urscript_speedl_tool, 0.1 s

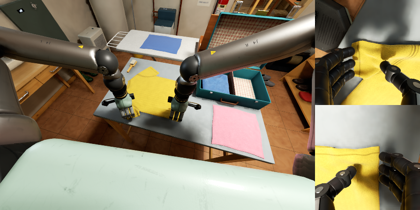R 106 527 271, 0 100 0, -27 0 -96, 37, tips 0 -28 145, 23 28 146, 0 27 147, -23 27 147. L -165 526 290, 0 100 0, -27 0 96, 42, tips 0 31 145, 23 -29 146, 0 -29 147, -23 -30 146. Base. Head 8 58. Camera 577, 0 85 53, 100 0 0

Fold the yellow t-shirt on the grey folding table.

speedl(in_tool([-0.024, -0.001, 0.021, 0.00, 0.00, 0.00]), a=5) # right
rq_move(189) # right
set_thumb([0.000, -0.047, 0.020]) # right
set_index([0.000, 0.009, 0.010]) # right
set_middle([0.000, 0.017, 0.010]) # right
set_ring([0.000, 0.010, 0.010]) # right
speedl(in_tool([-0.018, 0.001, 0.023, -0.05, -0.02, -0.05]), a=5) # left
rq_move(182) # left
set_thumb([0.000, -0.030, -0.003]) # left
set_index([0.000, 0.018, 0.005]) # left
set_middle([0.000, 0.023, 0.003]) # left
set_ring([0.000, 0.015, 0.005]) # left
set_base([0.000, 0.000, 0.00])
set_head([0.00, 0.00])
